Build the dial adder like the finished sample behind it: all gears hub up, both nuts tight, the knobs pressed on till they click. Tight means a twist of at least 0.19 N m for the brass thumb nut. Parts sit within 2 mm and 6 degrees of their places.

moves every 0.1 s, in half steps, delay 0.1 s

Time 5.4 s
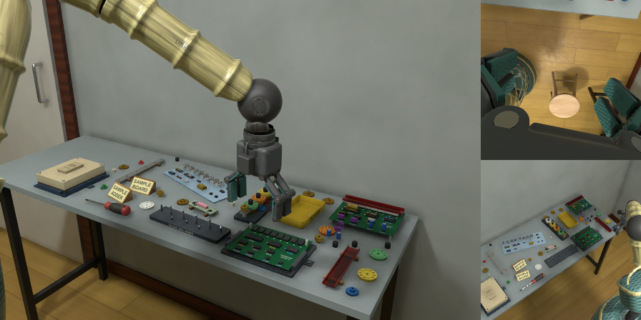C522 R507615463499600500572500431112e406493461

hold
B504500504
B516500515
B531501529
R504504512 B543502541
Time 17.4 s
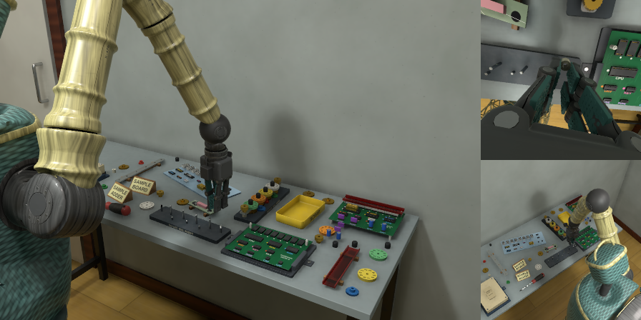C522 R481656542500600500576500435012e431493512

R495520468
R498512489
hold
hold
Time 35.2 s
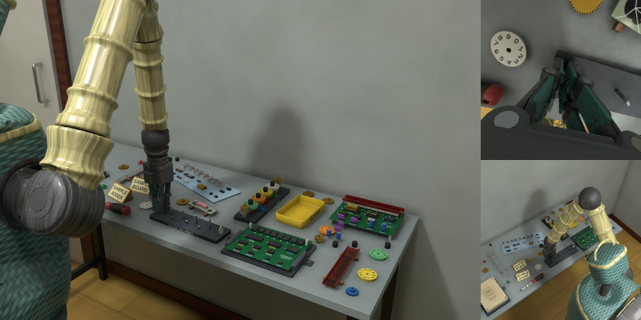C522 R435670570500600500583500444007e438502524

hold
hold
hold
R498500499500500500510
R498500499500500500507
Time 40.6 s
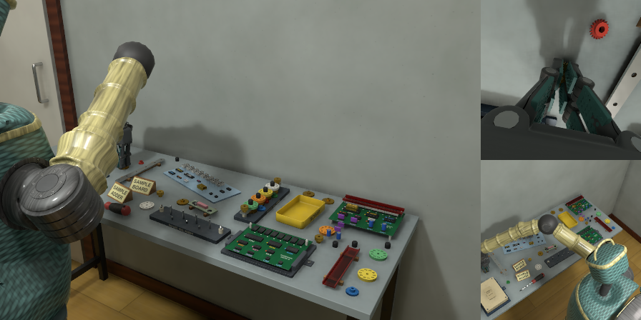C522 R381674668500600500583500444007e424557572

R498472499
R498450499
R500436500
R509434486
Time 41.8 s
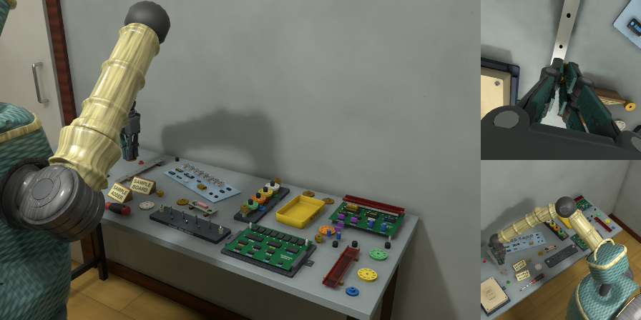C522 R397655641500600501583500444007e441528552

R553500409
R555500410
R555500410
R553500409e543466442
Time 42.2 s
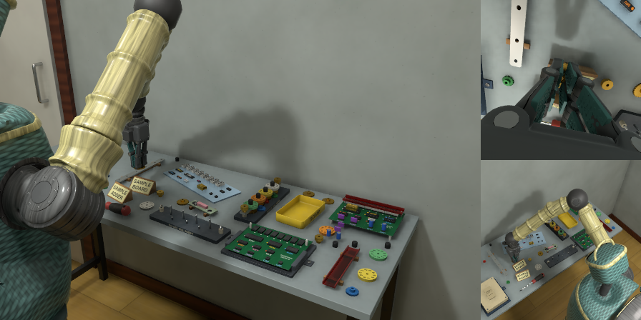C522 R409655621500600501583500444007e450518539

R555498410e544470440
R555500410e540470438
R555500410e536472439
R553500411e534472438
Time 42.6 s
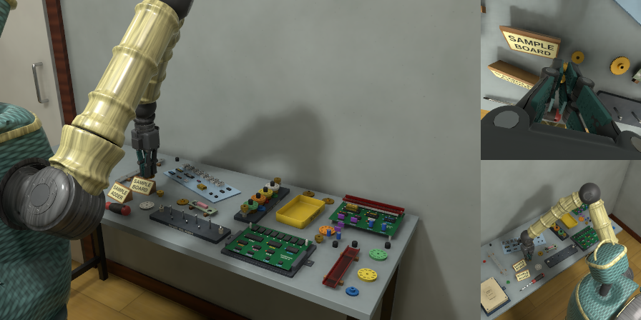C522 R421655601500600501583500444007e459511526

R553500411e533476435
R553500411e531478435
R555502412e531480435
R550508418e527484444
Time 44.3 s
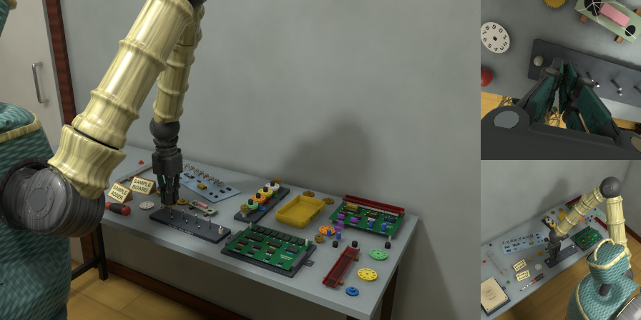C522 R443661565500600500583500444007e470503504

R500508500
R500508500
R498510499
R498512499
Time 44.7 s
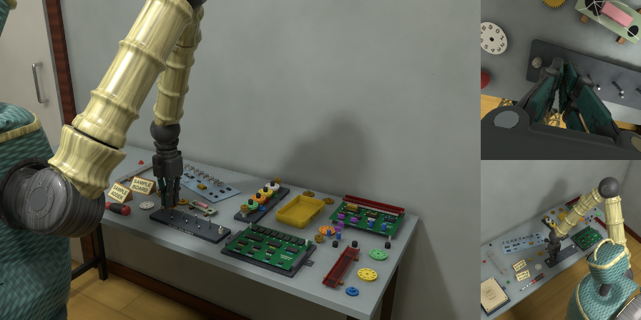C522 R443663565500600500583500444007e470504506

R500510500
R500508500
R500508500
R500510500
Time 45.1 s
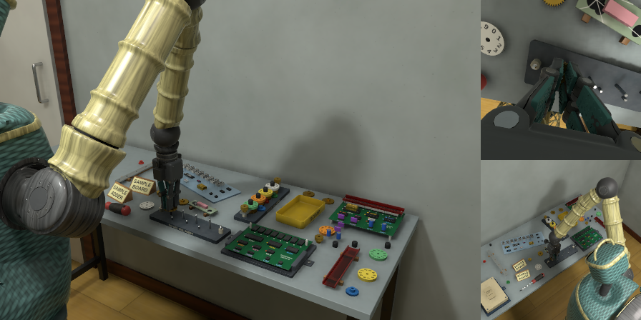C522 R443665565500600500583500444007e468504508

R500510500e503508510
R500510500
R500510500
R498510499
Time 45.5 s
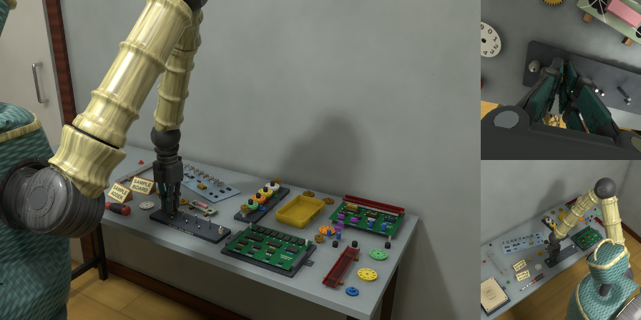C522 R443668565500600500583500444007e469506510

R498510499
R500510500
R500508500
R500506500
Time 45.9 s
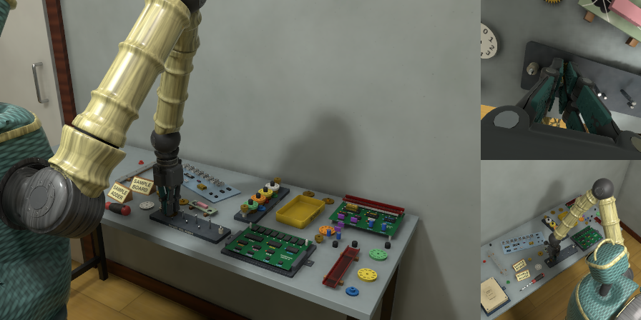C522 R443670565500600500583500444007e467506513

hold
hold
R500500500
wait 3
R500500500500500500510
R500500500500500500504
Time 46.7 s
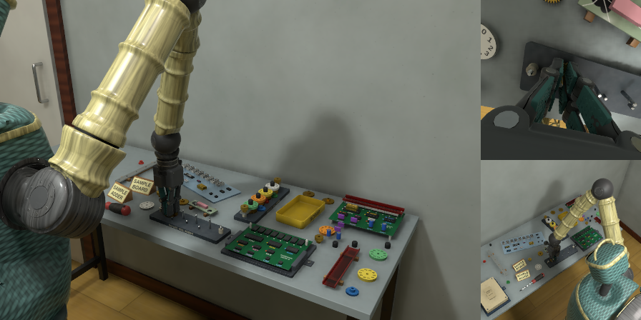C522 R443670565500600500583500444007e467507513

hold
hold
R498496499
R498486499
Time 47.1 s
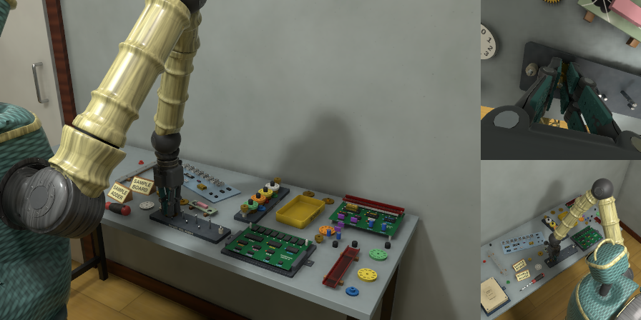C522 R443670565500600500583500444011e467507513

R500472500
R500460500
R501452509500500500533
R506450534e528498466
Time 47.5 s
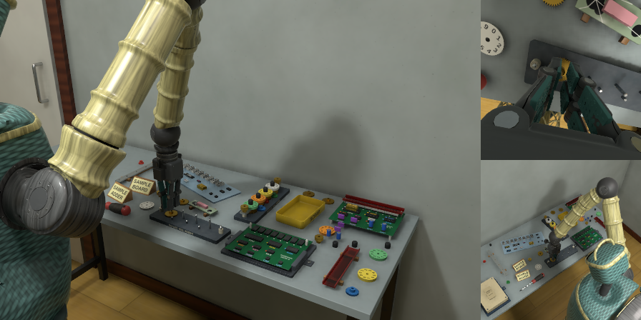C522 R443664565500600500583500444011e469504508

R512458560
R518478582
R518496588
R514506582e515536544
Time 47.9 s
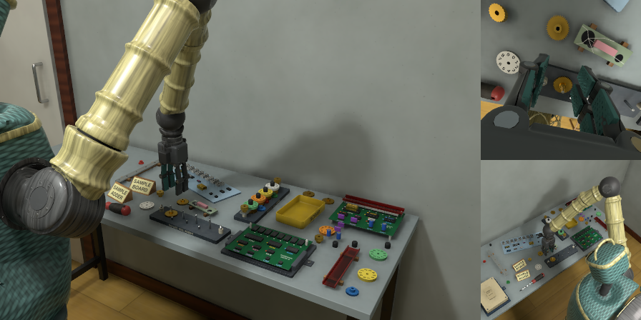C522 R446656579500600500583500444044e474506505

R513512563
R509518538
R504518518
hold
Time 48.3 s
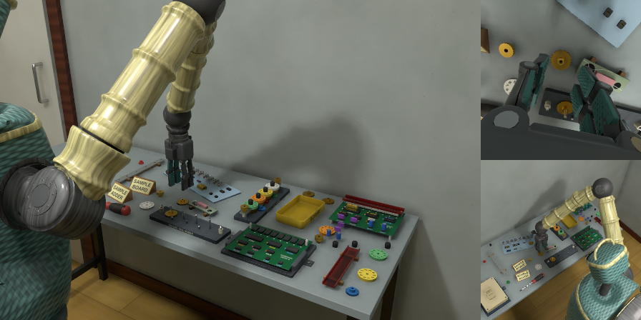C522 R449659591500600499583500444044e476513514

hold
hold
hold
R499508502500500500472
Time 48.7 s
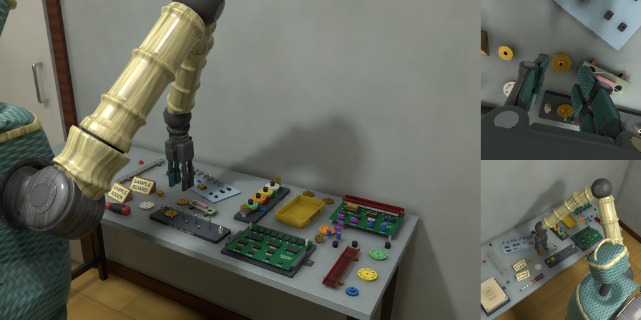C522 R449660591500600500583500444044e476513515

R500516500
R500524500
R500530500
R500532500
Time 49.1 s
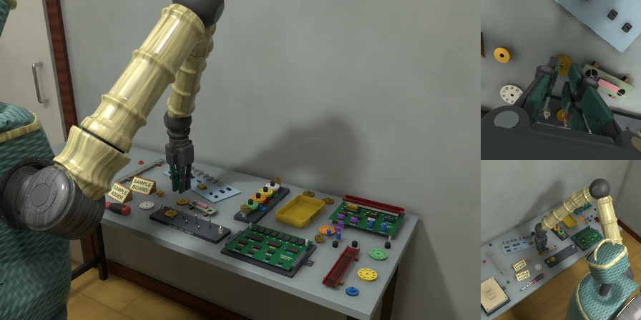C522 R449664592500600500583500444016e475514517

R500532500
R498532499e500516522
R498530499
R500522500
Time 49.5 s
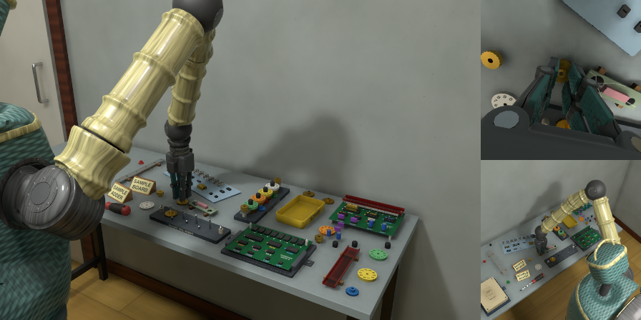C522 R449671591500600500583500444016e475518522

R500514500
hold
hold
hold
R498500499500500500484
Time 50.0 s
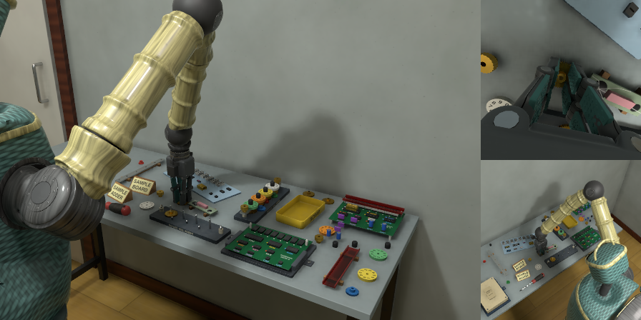C522 R449674592500600500583500444016e474519525

hold
hold
hold
R501488498
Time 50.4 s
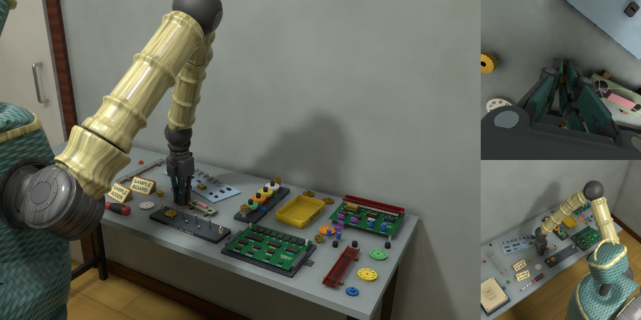C522 R449674592500600500583500444007e474519525

R500470500
R500452500
R500438500e510476457
R500436487e513472447
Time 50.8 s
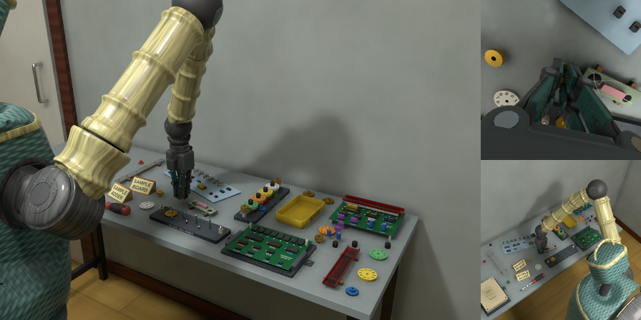C522 R449666591500600500583500444007e475516521

R505442463e511468438
R507458441e510466433
R511476421e511468431
R512492411e509472435
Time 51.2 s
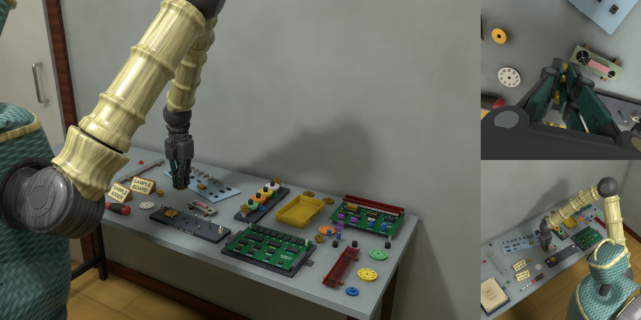C522 R450656582500600501583500444007e477509507

R511500408e508476439
R510508416
R509516431
R508522452
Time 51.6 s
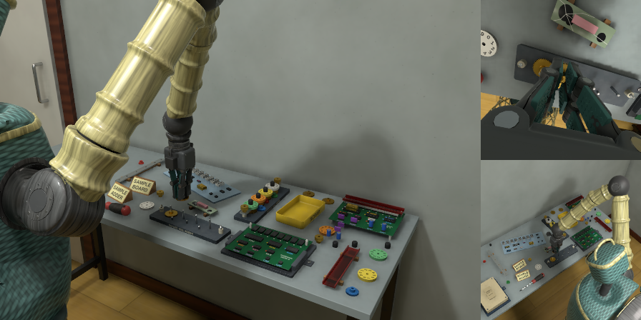C522 R453656563500600501583501444007e478504494

R504522474
R500516489
hold
R500500500
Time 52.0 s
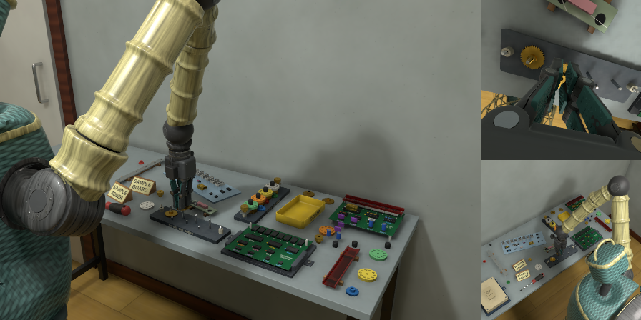C522 R454660558500600500583500444007e477503494

hold
hold
hold
R499500502
R500504500
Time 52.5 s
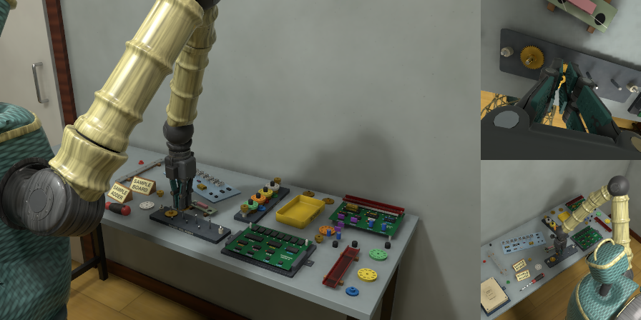C522 R454660558500600500583500444007e477503494

R500508500
R500508500
R500508500
R500510500e504506508
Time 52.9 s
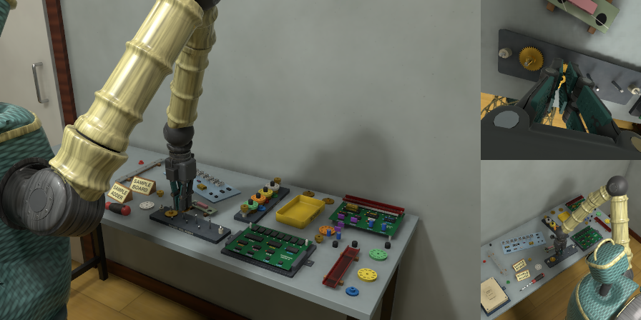C522 R454662558500600500583500444007e477503496

R500510500
R500510500
R500510500
R500510500
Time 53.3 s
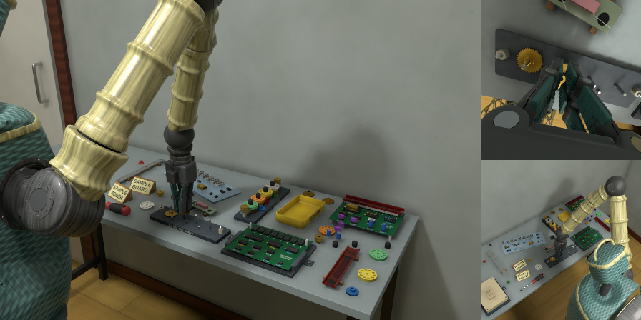C522 R454664558500600500583500444007e477505498

R500510500
R500510500
R500510500
R500510500
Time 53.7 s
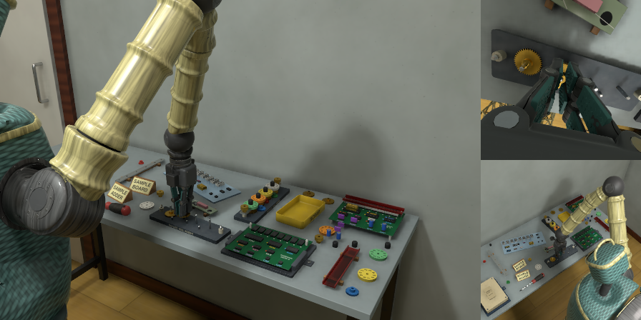C522 R454667558500600500583500444007e476505500

R500510500
R500510500
R500508500
R500508500
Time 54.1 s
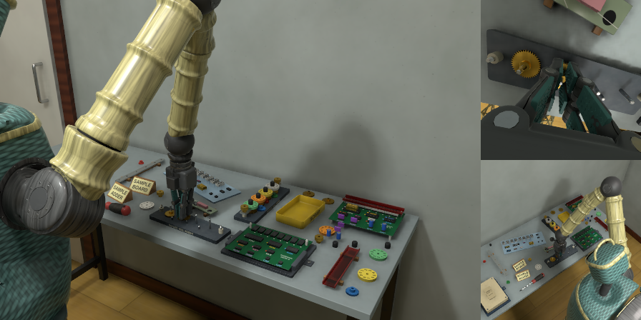C522 R454669558500600500583500444007e476506503

R500510500
R500508500
hold
R500500500
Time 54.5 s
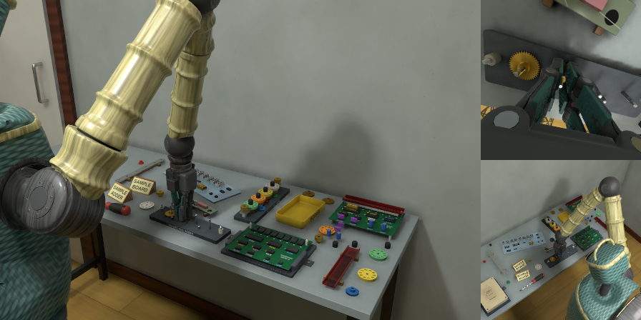C522 R454670558500600500583500444007e475507505

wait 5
R500500500500500500510
R500500500500500500504
R500494500
R498482499
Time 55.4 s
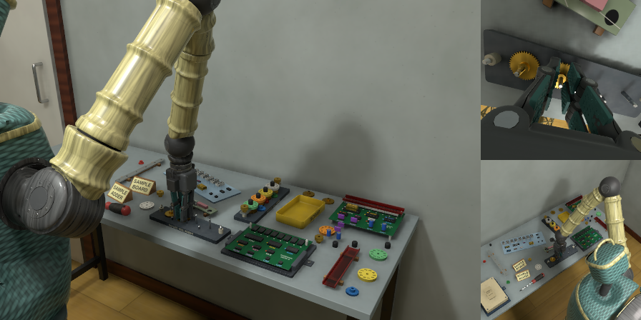C522 R454670558500600500583500444013e475507505

R498466499
R500456500
R515454506500500500533
R542454520e541504443
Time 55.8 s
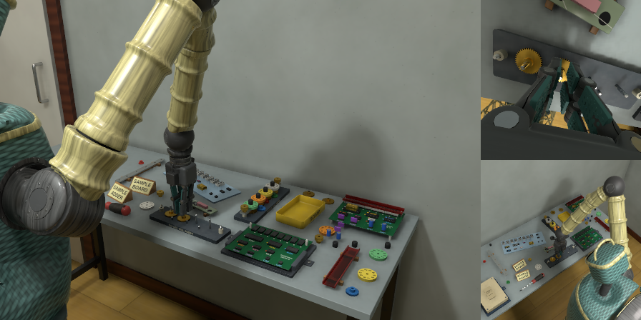C522 R454664558500600500583500444011e476504498

R567462532e556518448
R586478539e558530466
R595492542e554536482
R596500545e548538490
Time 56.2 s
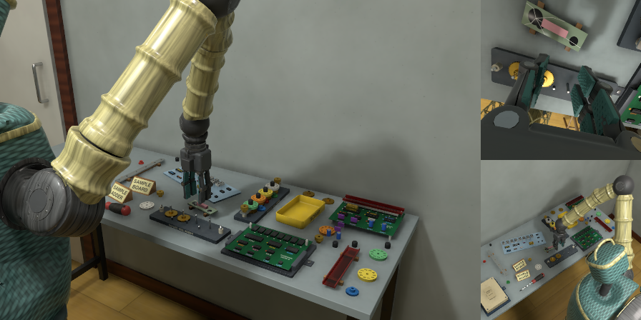C522 R467656564499600500583500444044e487507487

R596502545e546538498
R597500543e540538500
R597500543e537538503
R596500545e536540507
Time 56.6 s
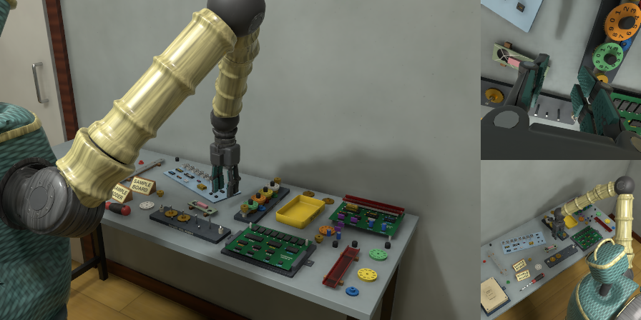C522 R489656573499600500583501444044e498516486

R596500545e533540510
R596500545e529540513
R595500544e528540517
R595500544e526540521
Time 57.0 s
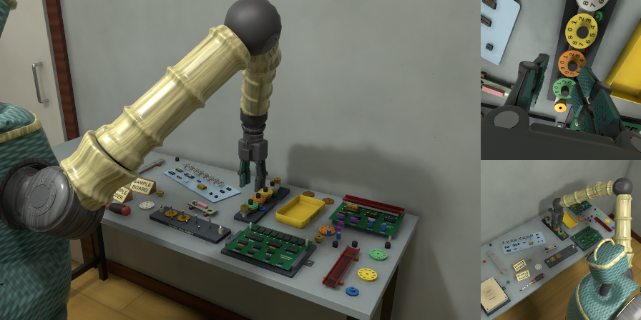C522 R510656583499600500583501444044e506526487

R597500543e523542524
R596500545e522544527
R595500544501500496500e520546531
R596502545e517548534
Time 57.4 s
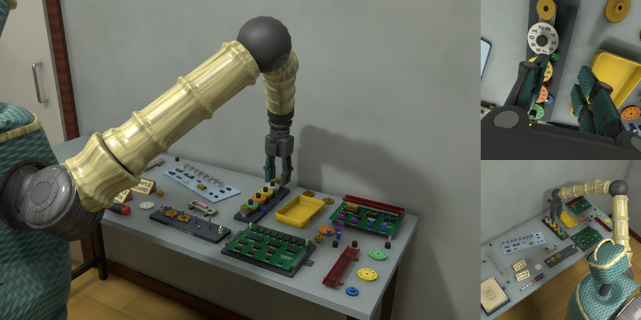C522 R531656593499600500583501444044e511535492

R589506542e514550537
R577510535e512546537
R556514527e510538530
R532516516
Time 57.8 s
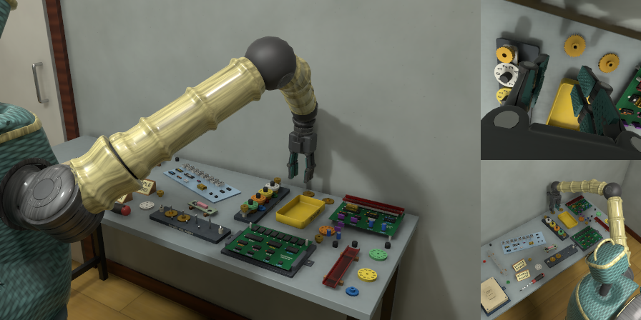C522 R551657602499600500583501444044e515546500

R512512509
R501504503
hold
hold
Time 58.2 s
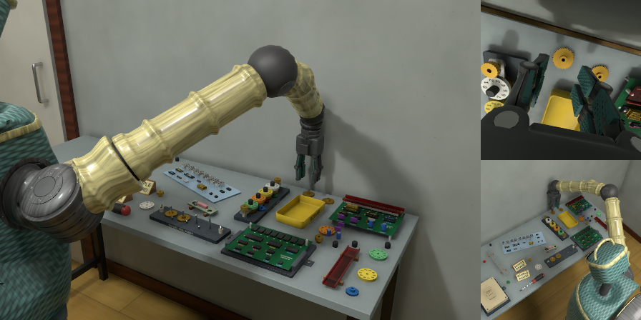C522 R556660604500600500583500444044e516550503

hold
R499500502
R499502502500500500481
R502520505
